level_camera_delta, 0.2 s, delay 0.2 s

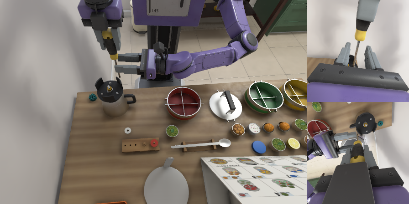R -122 334 389, 0 100 0, -100 0 3, 33. L -109 415 389, -100 2 5, 5 0 100, 40. Base. Camera 674, 1 87 50, 100 -1 0

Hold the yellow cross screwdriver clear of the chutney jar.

R501500500500502500467 L480502502500499501500 B500500500
